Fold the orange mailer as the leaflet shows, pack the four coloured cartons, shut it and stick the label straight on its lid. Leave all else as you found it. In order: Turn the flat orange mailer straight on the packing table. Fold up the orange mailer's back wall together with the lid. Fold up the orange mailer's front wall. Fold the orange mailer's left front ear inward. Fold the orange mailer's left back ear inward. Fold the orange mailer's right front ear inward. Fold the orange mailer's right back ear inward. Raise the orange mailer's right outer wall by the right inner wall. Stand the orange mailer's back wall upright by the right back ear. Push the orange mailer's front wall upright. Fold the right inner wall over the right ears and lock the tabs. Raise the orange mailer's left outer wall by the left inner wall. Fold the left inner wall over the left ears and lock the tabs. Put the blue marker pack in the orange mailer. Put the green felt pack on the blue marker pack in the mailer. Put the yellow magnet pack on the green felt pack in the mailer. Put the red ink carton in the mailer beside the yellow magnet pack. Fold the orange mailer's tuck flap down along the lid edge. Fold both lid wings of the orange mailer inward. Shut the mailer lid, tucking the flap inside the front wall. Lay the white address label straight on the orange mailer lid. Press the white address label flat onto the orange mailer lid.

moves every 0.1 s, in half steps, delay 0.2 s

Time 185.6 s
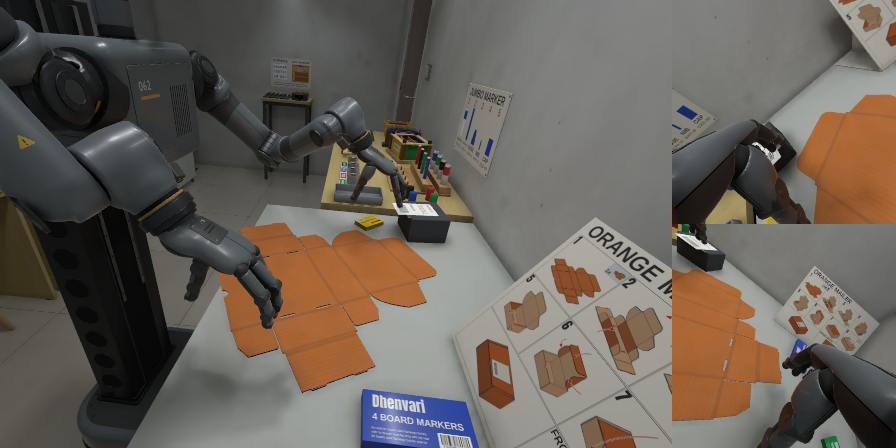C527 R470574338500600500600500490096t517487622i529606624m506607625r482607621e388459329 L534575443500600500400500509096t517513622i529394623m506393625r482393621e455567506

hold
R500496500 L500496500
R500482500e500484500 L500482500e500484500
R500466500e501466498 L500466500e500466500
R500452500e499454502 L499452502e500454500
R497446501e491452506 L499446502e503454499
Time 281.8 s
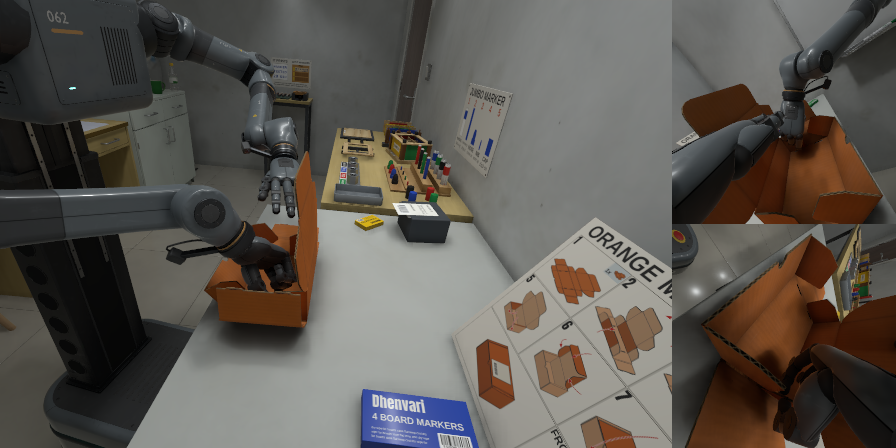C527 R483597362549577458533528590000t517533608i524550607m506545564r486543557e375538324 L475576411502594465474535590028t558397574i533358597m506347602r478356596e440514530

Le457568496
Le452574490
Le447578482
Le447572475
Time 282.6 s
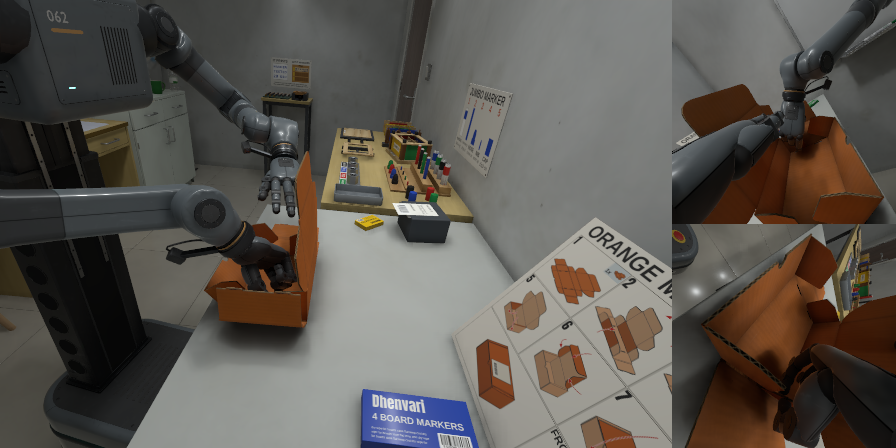C527 R483597362549577458533528590000t517533608i524550607m506545564r486543557e375538324 L475576411502594465474535590028t558397574i533358597m506347601r478356597e423540526

L506534509481508518500r500501501e506492506
L508542513476510522500r500500499e507494500
L510540514476510525500r500500499
L508538510476510525500
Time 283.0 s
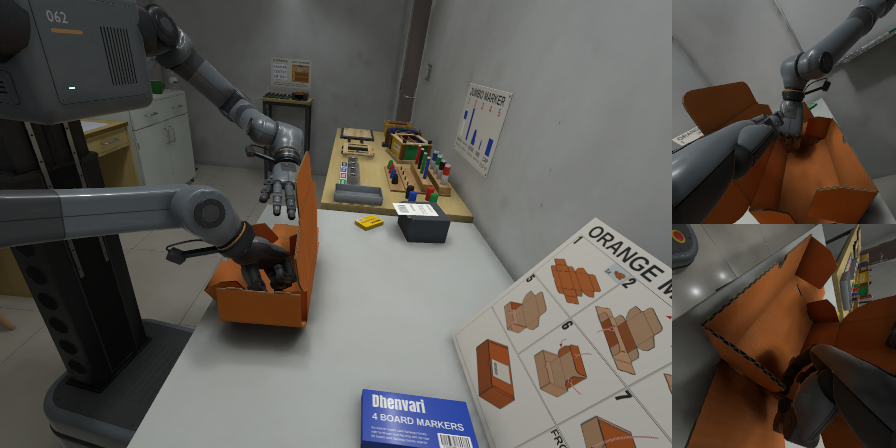C527 R483597363549577458533528590000t517533608i524550607m506545564r486543557e375538324 L475580412495591459475539589028t558397574i533358597m506347601r478356598e423539527

L506540509475512524500
L504542508480510520500r500500501
L503544507486506514500
L502548501492504509500r500500501
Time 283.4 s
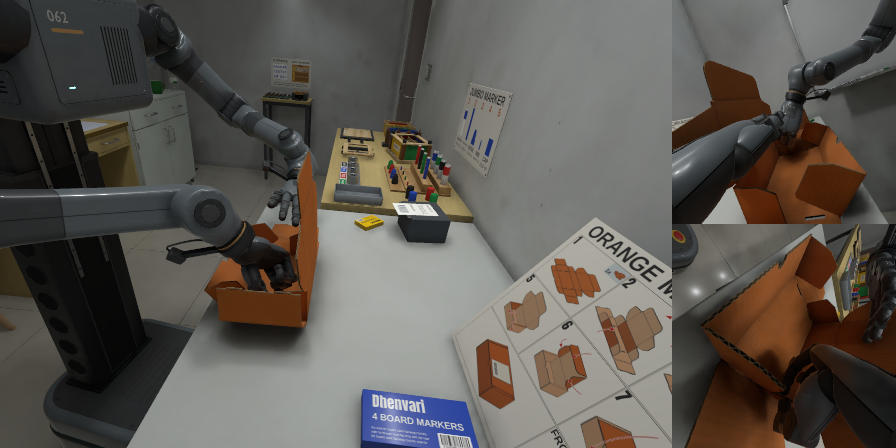C527 R483597363549577458533528590000t517533608i524550607m506545564r486543557e375538324 L476588414474578443474552582028t558397574i533358597m506347601r478356597e422545520

L500548500
L501532498r500499499
Lr500498498
hold
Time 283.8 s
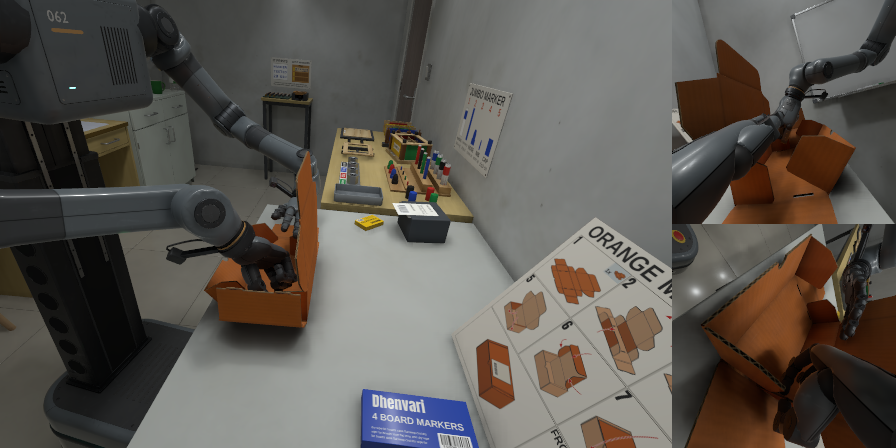C527 R483597363549577458533528590000t517533608i524550607m506545564r486543557e375538324 L476597414469573439474555579028t558397574i533358597m506347601r478356597e421548515

Rt504518489i500492497
hold
hold
L503500499
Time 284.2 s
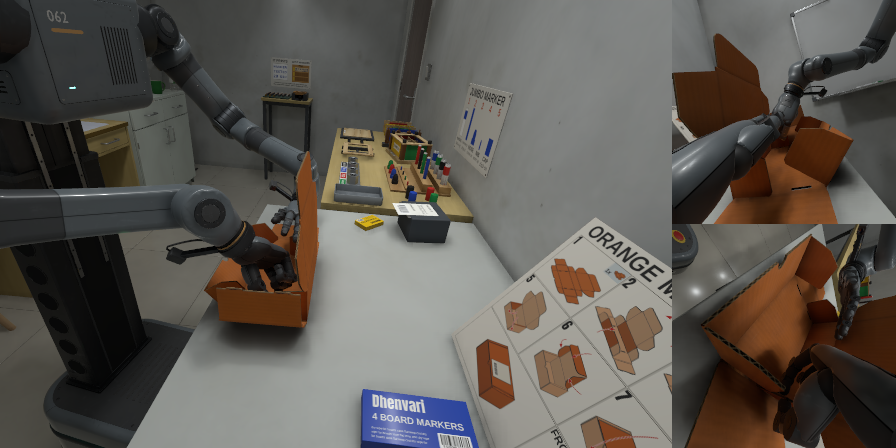C527 R483597363549577458533528590000t517533607i524550607m506545564r486543557e375538324 L476598414469573439473555579028t558397574i533358597m506347601r478355597e421549514

L504500501
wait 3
Ri499493498 L501506498
L501518498
L501524498
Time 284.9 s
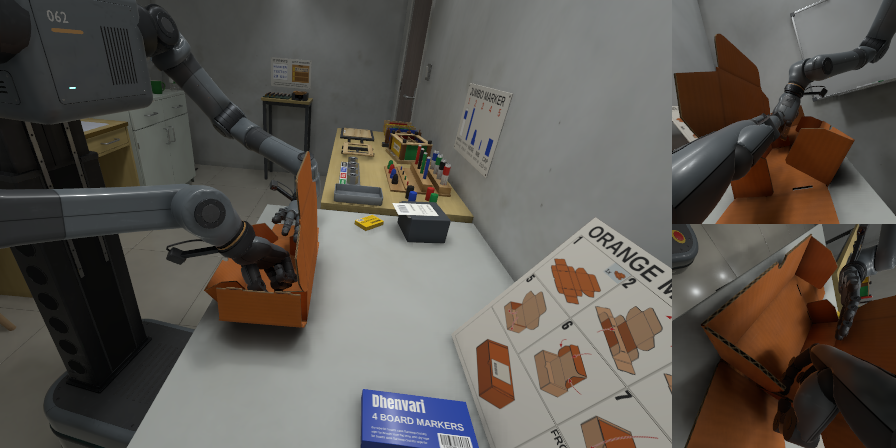C527 R483597363549577458533528590000t517533607i524550607m506545564r486543557e375538324 L476598414469573439473555579028t558397574i533358597m506347601r478355597e421548514

L503522499r500500499
L500520500r500501501
hold
R504512498 Lr500502502
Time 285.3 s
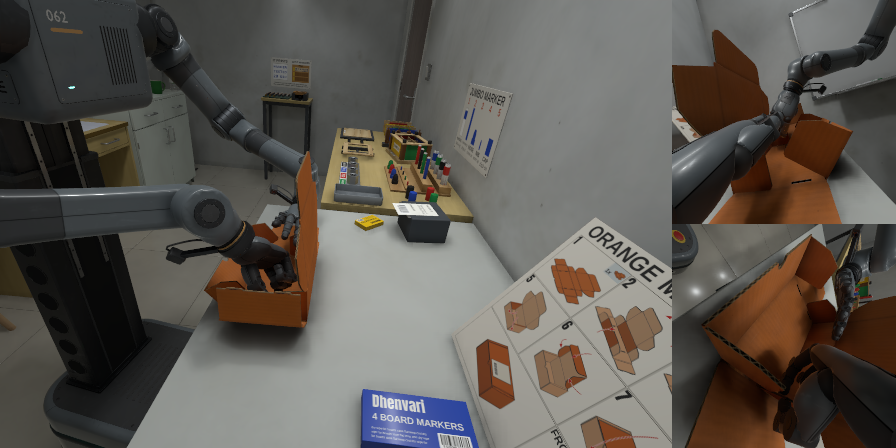C527 R483597362549577458533528590000t517533607i524550607m506545564r486543557e375538324 L476600414471573438475556579028t558397574i533358597m506347601r478354595e421549512

hold
Lr500501500
Lr500502501
Lr500501499
Lr500502500
Lr500501499
Rt502510495i500496500 Lr500501498
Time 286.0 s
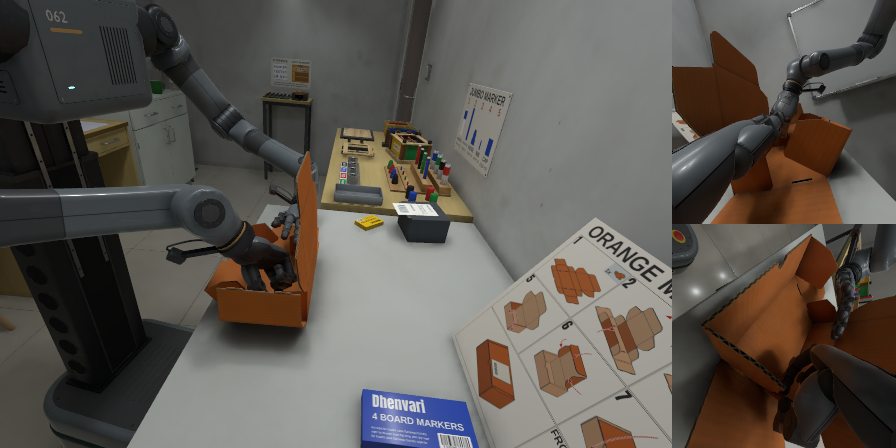C527 R483597362549577458533528590000t517533607i524550607m506545564r486543557e375538324 L476600414472574438475556579028t558397574i533358597m506347601r478356597e421550512

Rt500501500i500499500
Rt500499500i500501500 L502512501r500498496
Rt500498500i500502499 L502514501r500502502
Ri500503500 L502514501r500502504
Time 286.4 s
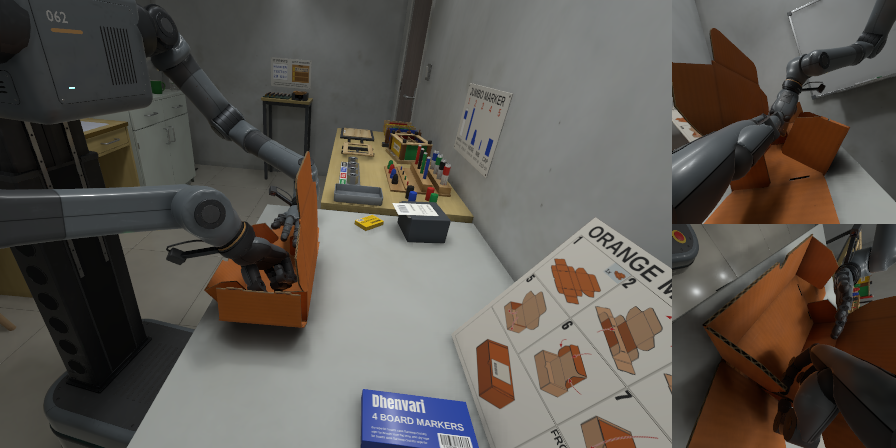C527 R483598362548577458533529590000t516532608i524550608m506545564r486543557e375538324 L476602414471573439475556579028t558397574i533358597m506347601r478355593e421550512

Rt500497499i500503500 Lr501504506
R502500501t500493501i501511501m500499504r500499504 L499516502r500503506
Rt501489500i502517501m500500506r500498506 Lr501504506
Rt500492501m500500506r500497507
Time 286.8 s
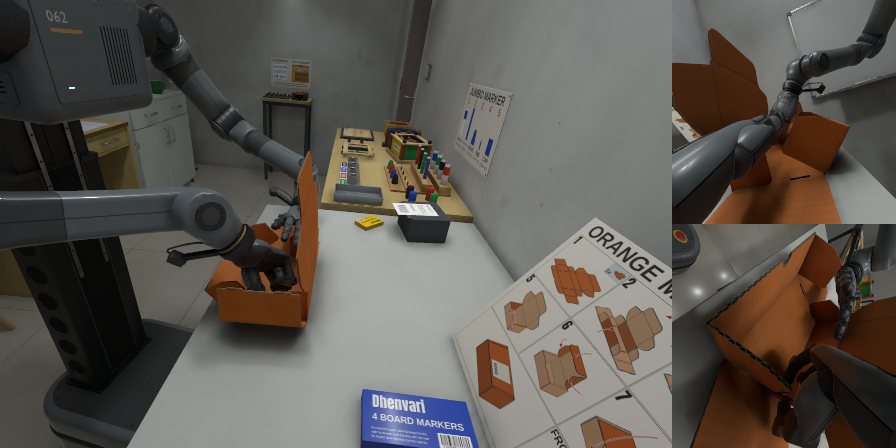C527 R483599362548577458533529590003t517529607i525554607m506545564r486543557e376538324 L476602414471574439475556579028t558397574i533358597m506347601r478355593e421550512

Rt501497500i501509501m500500506r500498506
Rt500501500m500500505 Lr501504505
Rm500499504 Lr501504506
R503500499r500500501
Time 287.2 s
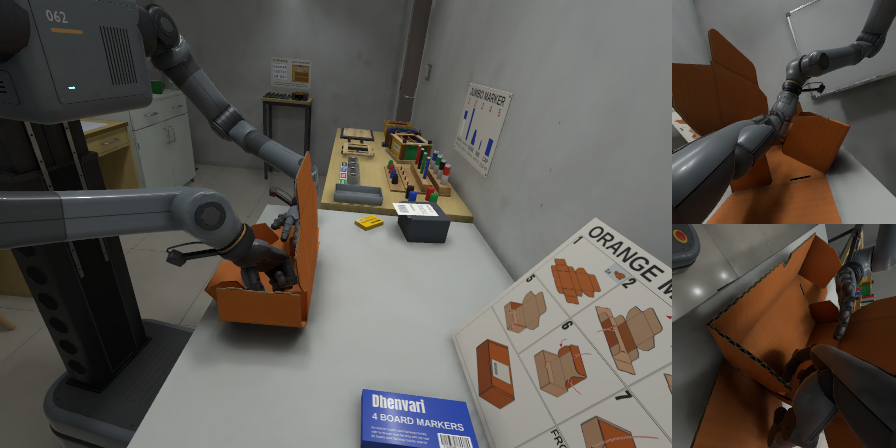C527 R483598362548577458533529590019t517521608i526570609m506544572r487540565e375538324 L476602414472574438476557579028t558397574i533358597m506347601r478355595e421550512

R502496501m500500501 Lr500503504
R499480502 Lr501505506
R495460504499500502500 L498518503
R493440507 Lr501505506
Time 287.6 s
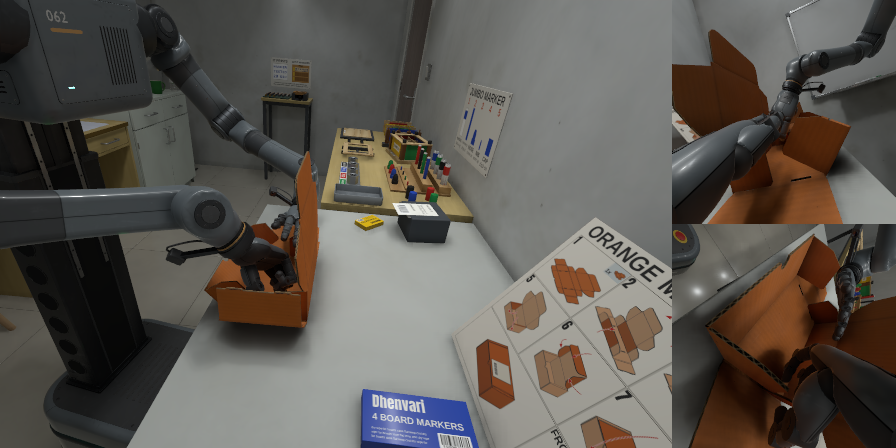C527 R483597362548577458533529590019t517522608i526571609m506544574r487540566e375538324 L476601414472574438476557579028t558397574i533358597m506347601r478355596e421550512

R491424513
R493412517
R495406523 L498518503
R504414522
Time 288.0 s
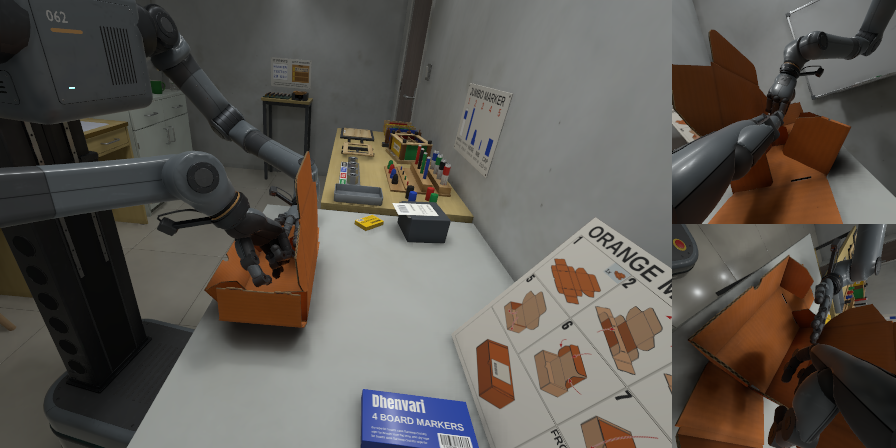C527 R481583365548576457533530590019t517522608i526571609m506544575r487540566e375534321 L476601414472574438476557579028t558397574i533358597m506347601r478356597e421550512

R518436517499500502500
R534458506
R548476500
R554488498
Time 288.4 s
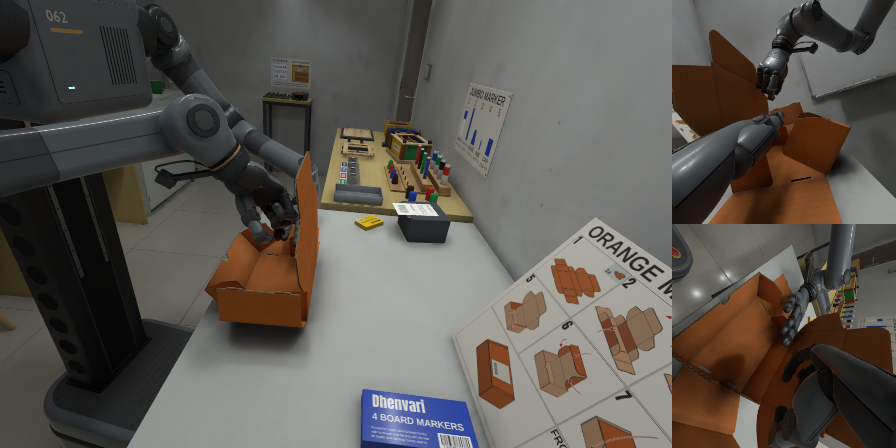C527 R482566369548576457533530590019t517522608i526571609m506544575r487540566e379529319 L476601414472574439476557579028t558397574i533358597m506347601r478356597e421550512

R556492499r500500501
R550492497
R537494498r500501501
R521498497
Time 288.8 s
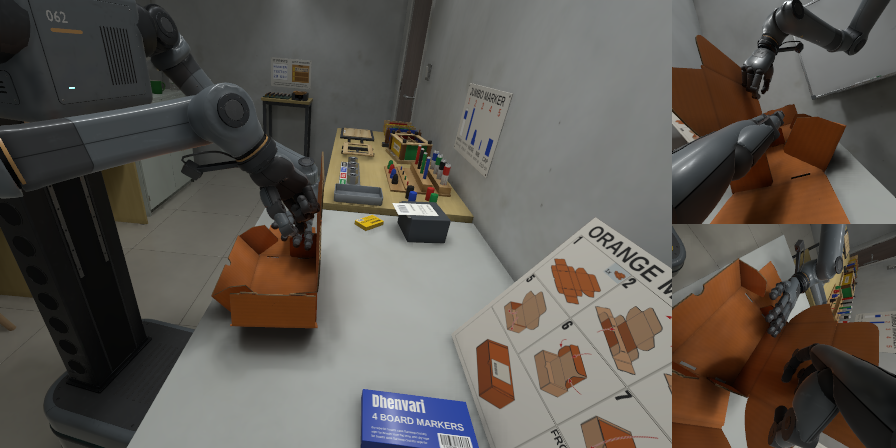C527 R493563368548577457532530590019t517522608i526571609m506544575r487540567e388527321 L477601414472574439476556579028t558397574i533358597m506347601r478356597e421550512

R503502495502498501500
R479508488508494506500 L498518503
R449516478516490513500
R426522470521486519500 Lr501504504
